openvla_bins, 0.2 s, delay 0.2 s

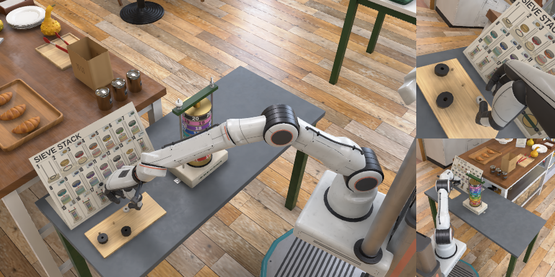R -302 242 1527, 1 70 71, -93 -26 26, 18, tips 24 39 155, 24 94 156, 9 61 105, -14 57 94, -31 56 85. Base. Camera 1303, 0 -70 -72

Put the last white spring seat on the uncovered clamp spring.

129 135 136 128 128 128 33 128 128 128 128 128 128 128 128 128 128 128 128 128 128 128 128 128 128
